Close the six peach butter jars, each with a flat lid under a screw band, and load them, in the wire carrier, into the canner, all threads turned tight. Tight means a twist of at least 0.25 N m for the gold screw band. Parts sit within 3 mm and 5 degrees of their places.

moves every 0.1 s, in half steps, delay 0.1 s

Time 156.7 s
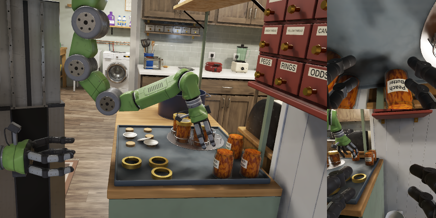C515 R444583416596500527527500404081t518451647i518548646m482548646r482451647e345558461 L551601505542591496510500599073t519544646i518455647m482456647r482544647e448570512

R496522498e500528500 L497520500e533526502
hold
hold
hold
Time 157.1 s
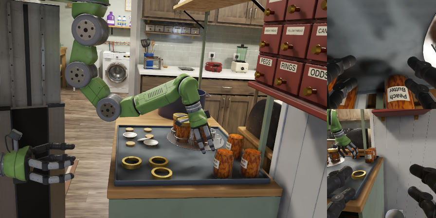C515 R445585416596500527527500404081t518451647i518548646m482548646r482451647e344562461 L551604505542591496510500599073t519544646i518455647m482456647r482544647e449574512

hold
hold
L498486491500502500500
L502466480500506500500
L508440462500510500500
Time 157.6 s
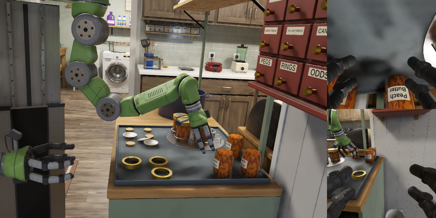C515 R444585416596500527527500404081t518451647i518548646m482548646r482451647e344562461 L552601504542591495511500599073t519544646i518455647m482456647r482544647e451573512

L513424443500512500500
L519432419500516500500
L525452404500520500500
L523476406500520500500
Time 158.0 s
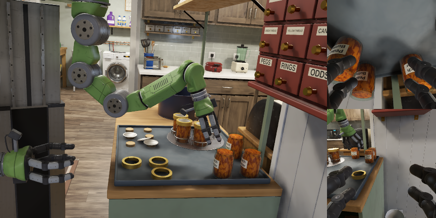C515 R444585416596500527527500404081t518451647i518548646m482548646r482451647e344562461 L556587489541591491522500598073t519544646i518455647m482456647r482544647e461566506

L521492418500518500500
L513500443499512498500
L505498468499506498500
L499500486
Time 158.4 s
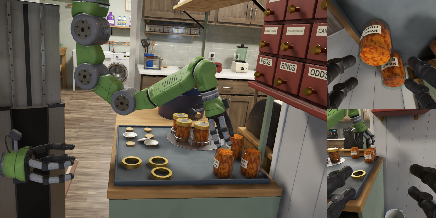C515 R445585416596500527527500404081t518451647i518548646m482548646r482451647e344562461 L561585475540591487532500595073t519544646i518455647m482456647r482544647e466563502

hold
hold
hold
Lt500504500i500496500m500496500r500504500
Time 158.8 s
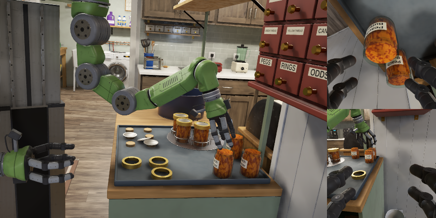C515 R444585416596500527527500404081t518451647i518548646m482548646r482451647e344562461 L561585473540591486532500595073t519544646i518455647m482456647r482544647e467563501

hold
hold
hold
L493512501
L492532499
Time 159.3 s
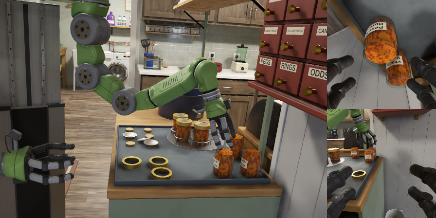C515 R444585416596500527527500404081t518451647i518548646m482548646r482451647e344562461 L561586473540590486532500595080t519548646i518452647m482452647r482548647e466564501

L490552498
L493564498
L494560499
L496540501
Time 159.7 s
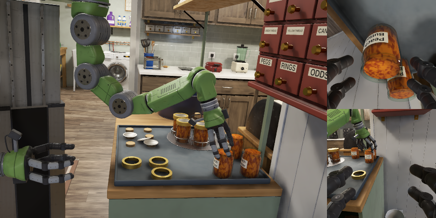C515 R444585416596500527527500404081t518451647i518548646m482548646r482451647e344562461 L561597472540591486533500595080t519548646i518452647m482452647r482548647e463568502

L496522501
L496510501
L494506499
hold
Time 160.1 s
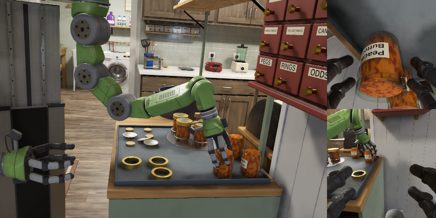C515 R444585416596500527527500404081t518451647i518548646m482548646r482451647e344562461 L561602473540591486532500595080t519548646i518452647m482452647r482548647e462569503

hold
hold
Lt500494500i500505500m500505500r500496500
hold
Li500505500r500496500
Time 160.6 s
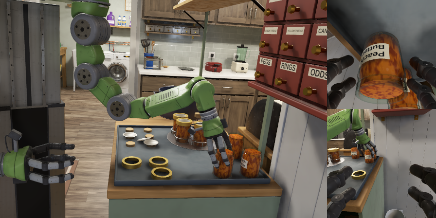C515 R444585416596500527527500404081t518451647i518548646m482548646r482451647e344562461 L561602472540591486532500595076t519546646i518454647m482454647r482547647e462569503

Lt500495500i500505500m500505500r500496500
Lt500496500i500505500m500505500r500495500
Lt500495500i500505500m500505500
Lt500495500i500505500m500505500r500495500
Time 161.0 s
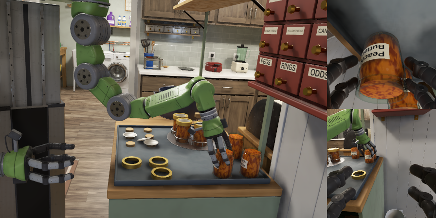C515 R444585416596500527527500404081t518451647i518548646m482548646r482451647e344562461 L561602472540591486532500595064t519540646i518459647m482460647r482542647e462569503

Lt500495500i500505500m500505500r500495500
Lt499500500i500505500m500505500r500495500
Lt500501500i500505500m500501500r500495500
Li500499500r500495500
Lt500494499i500506499m500507499r500493499
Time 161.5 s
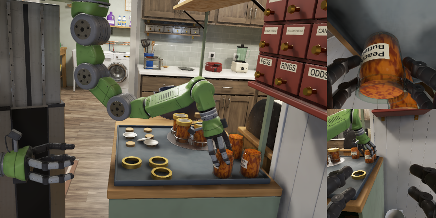C515 R444585416596500527527500404081t518451647i518548646m482548646r482451647e344562461 L561602472540591486532500595058t518538647i518464647m482463647r482537647e462569503

L496500501t500488498i500514497m500515497r500485497
Lt500484497i500522495m500523495r500478495
hold
L494498499
hold
Lm500521495
L496496501
L496492501
L494486499
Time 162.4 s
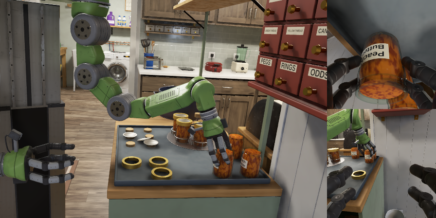C515 R445585416596500527527500404081t518451647i518548646m482548646r482451647e344562461 L561602473540591486533500595054t519535646i518465646m482465646r482535647e462569503

L494480499
L491482502
L485486504
L471494509500502500500
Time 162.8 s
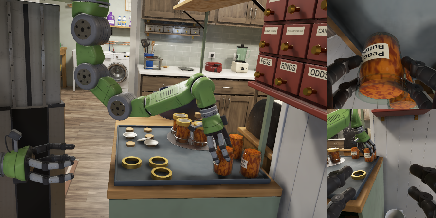C515 R445585416596500527527500404081t518451647i518548646m482548646r482451647e344562461 L560599473540591486532500595054t519535646i518465646m482465646r482535647e462569503

L453498513
L442498517
L436498519
L433498522502502499500
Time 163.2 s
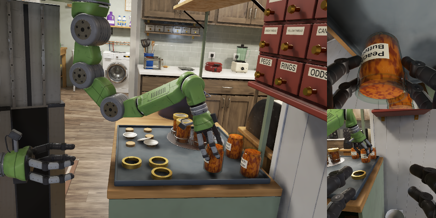C515 R444585416596500527527500404081t518451647i518548646m482548646r482451647e344562461 L549599477540590486533500594054t519535646i518465646m482465646r482535647e452572506

L431500520
L437500518
L446500516
L456500513
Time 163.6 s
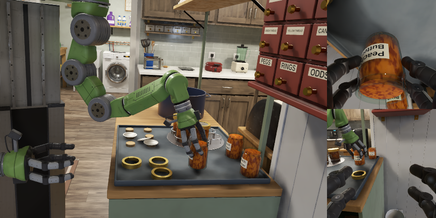C515 R444585416596500527527500404081t518451647i518548646m482548646r482451647e344562461 L536599481541590486534500594054t519535646i518465646m482465646r482535647e440574510

L469500507
L483502504
L490508500
L494512499
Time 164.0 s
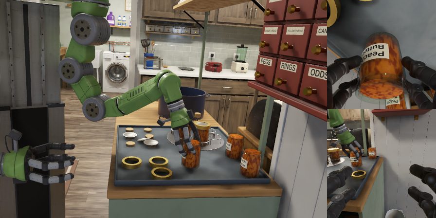C515 R444585416596500527527500404081t518451647i518548646m482548646r482451647e344562461 L533599482540590486534500594054t519535646i518465646m482465646r482535647e437575511

L496510498
L494508499
L494504499
L496502501
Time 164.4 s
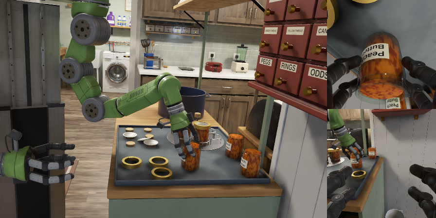C515 R445585416596500527527500404081t518451647i518548646m482548646r482451647e344562461 L533602482540591486534500594054t519535646i518465646m482465646r482535647e436576511

hold
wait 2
L496502498t500493499i500510498m500511498r500489498
Lt500499500i500501500m500501500r500499500
Lt500501500i500499500m500499500r500501500
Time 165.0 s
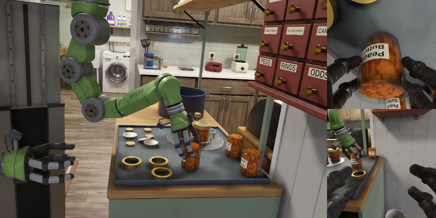C515 R444585416596500527527500404081t518451647i518548646m482548646r482451647e344562461 L533602482540590486534500594055t519536646i518465646m482465646r482535647e436576511

Lt500502500i500498500m500498500r500501500
Lt500502500i500498500m500498500r500502500
Lt500503500i500497500m500498500r500502500
Lt500508500i500492500m500492500r500509500
Lt500510500i500489500m500489500r500512499
Lm500491500r500509500
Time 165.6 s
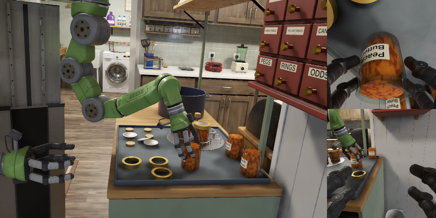C515 R444585416596500527527500404081t518451647i518548646m482548646r482451647e344562461 L533602482540590486534500594064t519541646i518460646m482461647r482540647e436576511

Li500495500
hold
hold
L496498498
L496492498
